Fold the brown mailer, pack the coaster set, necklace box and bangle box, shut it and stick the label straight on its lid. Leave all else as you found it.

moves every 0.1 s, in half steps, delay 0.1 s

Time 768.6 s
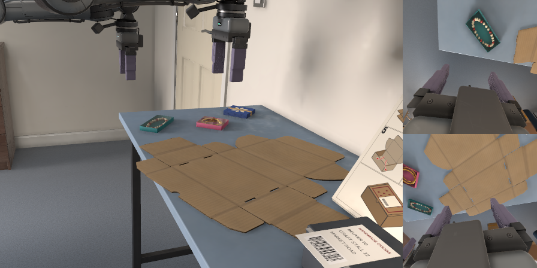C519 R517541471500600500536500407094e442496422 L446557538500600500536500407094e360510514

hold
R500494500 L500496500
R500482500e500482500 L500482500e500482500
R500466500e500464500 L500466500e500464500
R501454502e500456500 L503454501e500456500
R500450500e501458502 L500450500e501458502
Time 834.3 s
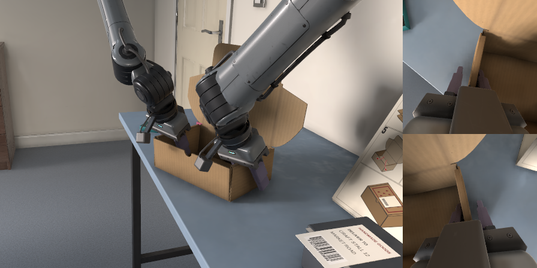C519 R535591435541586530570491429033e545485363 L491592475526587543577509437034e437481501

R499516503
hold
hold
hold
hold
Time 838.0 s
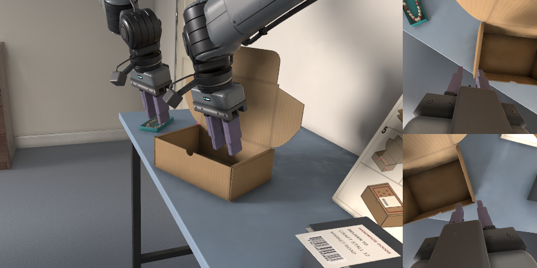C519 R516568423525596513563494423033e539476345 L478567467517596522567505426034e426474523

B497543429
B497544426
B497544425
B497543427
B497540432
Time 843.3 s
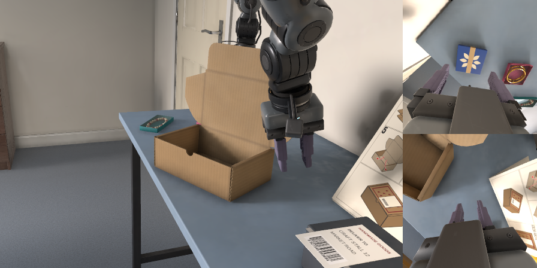C519 R547571411523594525597476501033e494461345 L540575583500600500455500411094e487453578

R502530499e499530498 L500528500e499530503
L500512500
hold
hold
R498502501
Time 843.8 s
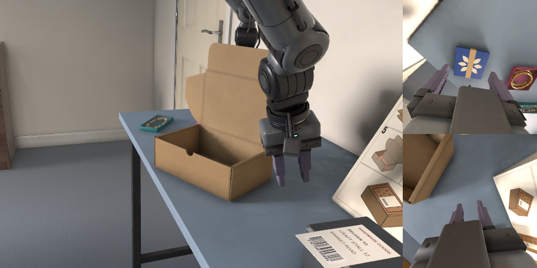C519 R548577411523594525597476501033e494467345 L540581583500600500455500411094e487459578

hold
L500502500502500499500
L499512496509500494500
L497522493516500492500
L496526491520500490500
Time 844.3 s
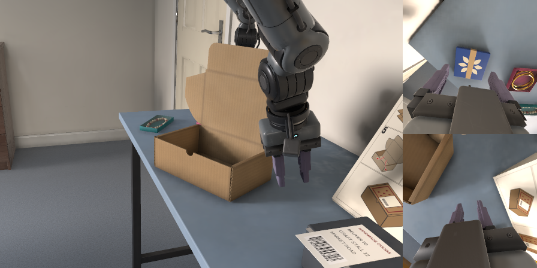C519 R548577411523594525597476501033e494467345 L540582582502600503455503411094e486459578

L499526492520500490500
L499532496512500493500
L500538500
L504526509500500500500
L507510512496500501500
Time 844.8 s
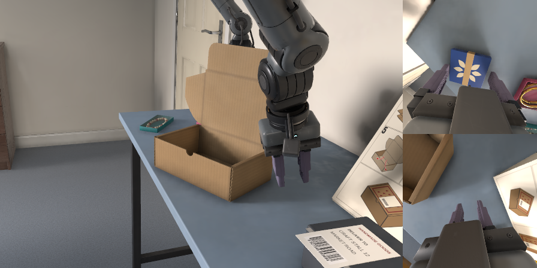C519 R547577411523594525597476501033e494467345 L539591581508598516456517412094e485465575

L504506511490500506500
L502510506484500508500
L502512499482500509500
L500510500484500508500
L502504499491500504500
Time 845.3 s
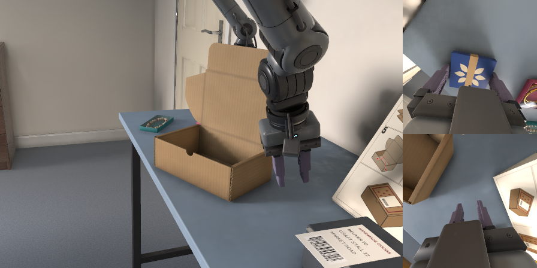C519 R547577411523594525597476501033e494467345 L540594583502600505455505411094e491469565

hold
L499500503500500500500
L500500500500500500460
L502500499500500500460
L500500500500500500460
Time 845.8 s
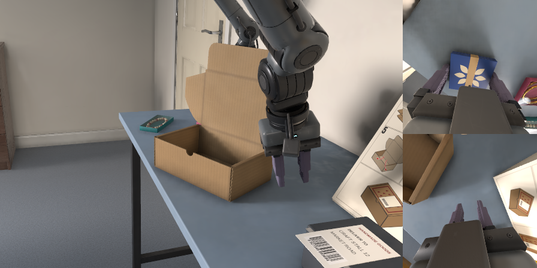C519 R547577411523594525597476501033e494467345 L540595583500600500455500411094e493471560

hold
hold
L501500502500500500460
L500500500500500500490
L500500500500500500490
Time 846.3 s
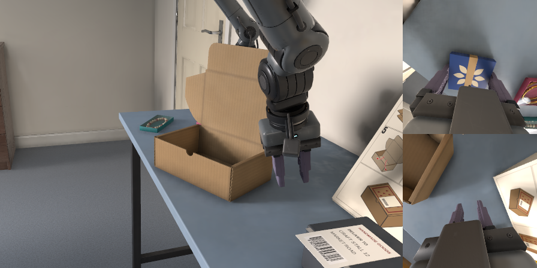C519 R547577411523594525597476501033e494467345 L540595583501600500455500411089e493471560

L500500500500500500490
hold
L500500500
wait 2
L497476499
L497450499
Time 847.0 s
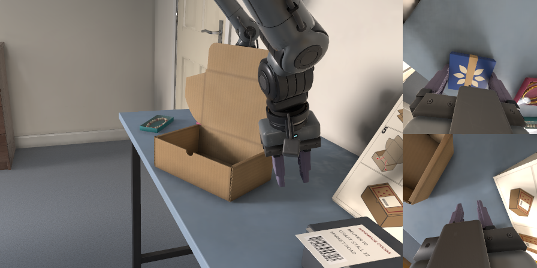C519 R547577411523594525597476501033e494467345 L540594582500600500455500411089e491469565

L501434508e463464581
L498428494e457466571
L486414482
L468420467500506500500
L446446446501518502500
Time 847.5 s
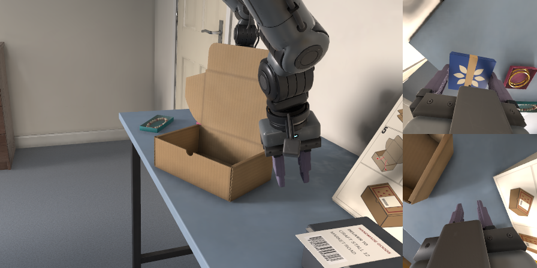C519 R547577411523594525597476501033e494467345 L538576581501600500455501411089e481459583

L432476426499536503500
L425494420498552501500
L427500423498562501500
L427500423498564501500
L428500421500564500500
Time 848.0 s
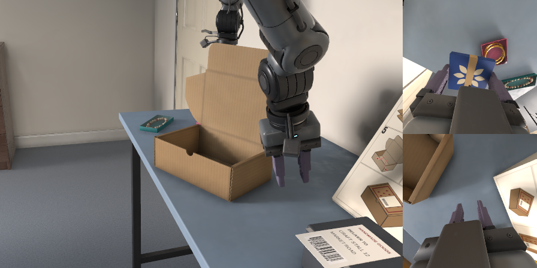C519 R547577411523594525597476501033e494467345 L521569563501600500425501434089e470454592

L426500422500564500500
L426502422501566502500e499504498
L429502423500564500500
L431500422500564500500
L424500422501564502500
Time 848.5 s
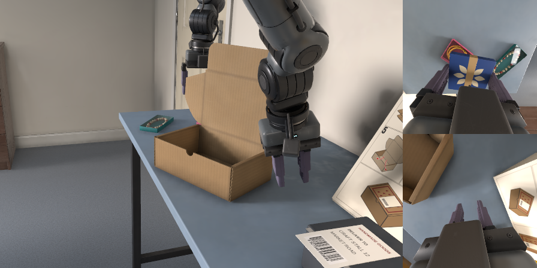C519 R547577411523594525597476501033e494467345 L501569541501600500400501491089e468455592

L429500423498564501500
L429500423498564501500
L427500423500564500500e521530470
L429500423500564500500
L431500422500564500500
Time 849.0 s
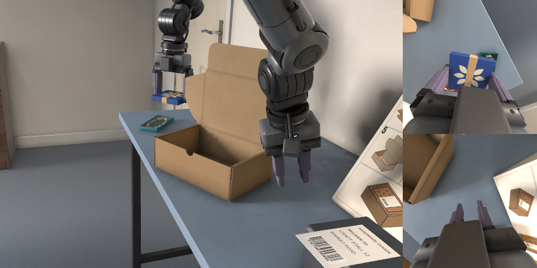C519 R547577411523594525597476501033e494467345 L480569519500600500414500551089e470462587

L430500420500564500500
L447500413500564500500
L475500404500564500500
L515502406500564500500e562540396
L551504416501564502500e572518399
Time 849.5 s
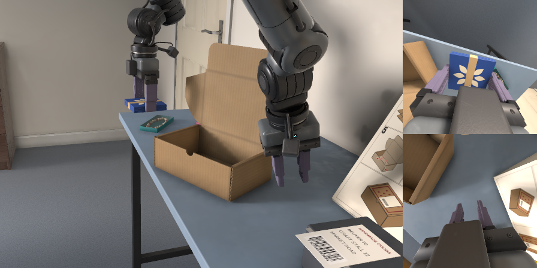C519 R547577411523594525597476501033e494467345 L465569496501600500461501592089e479475569

L574502426503564501500
L580500430500564500500
L561500448500548500500
L528500478500522500500
L505500496
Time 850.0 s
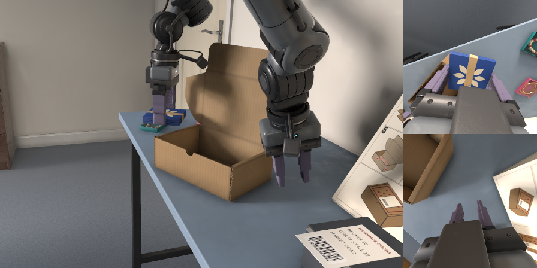C519 R548577411523594525597476501033e494467345 L482570476500600500518500598089e496475545

hold
hold
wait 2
L500500500
L502500499
hold
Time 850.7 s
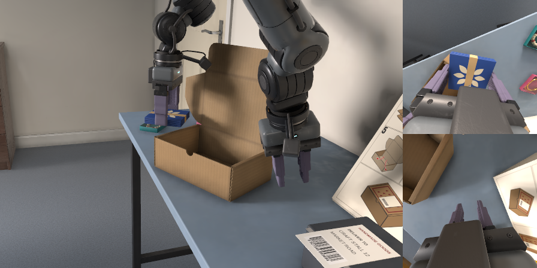C519 R547577411523594525597476501033e494467345 L483570475500600500520500598089e497475545

hold
hold
L534500472500528500500
L569502441500556500500
L585502426500566500500
L582502429500562500500
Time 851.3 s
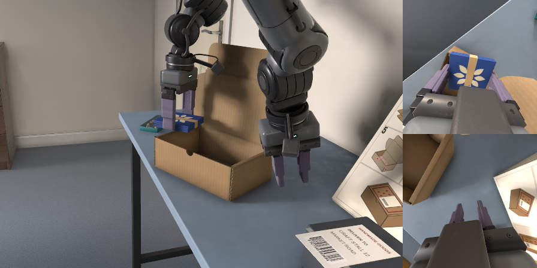C519 R548577411523594525597476501033e494467345 L493571466500600500546500589089e502473537

L574500437499540498500
L566500444499518498500
L545500461
L522500480500502500500
L507500495
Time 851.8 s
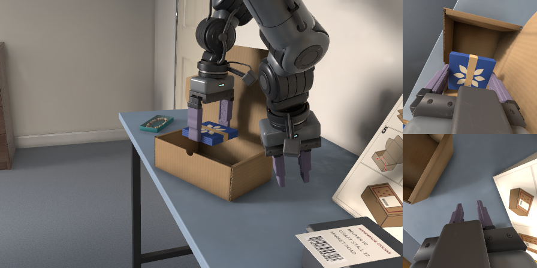C519 R548577411523594525597476501033e494467345 L510571452500600501567500574089e508467517

hold
hold
L500524500
L500552500
L500560500
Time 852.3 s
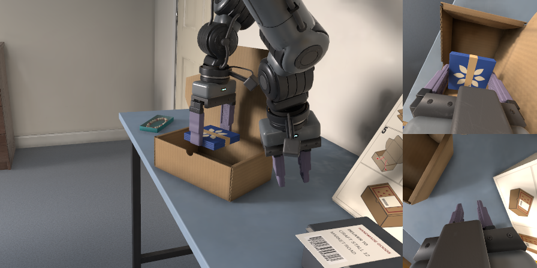C519 R548577411523594525597476501033e494467345 L510575452500600501567500574089e507468516

L500560500
L500558500
L500556500
L500544500
L500530500499500498510
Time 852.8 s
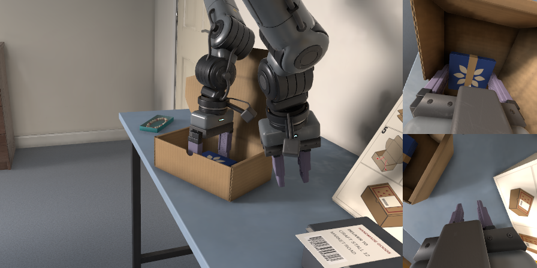C519 R547577411523594525597476501033e494467345 L510591452500600501567500574089e501474510

L500514500
hold
hold
hold
hold
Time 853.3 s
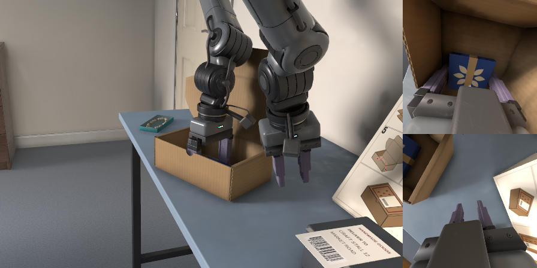C519 R547577411523594525597476501033e494467345 L510594452501600500568499574094e499476508

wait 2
L500458500
L498416501
L495402510500500500500
L478410520
L454434537
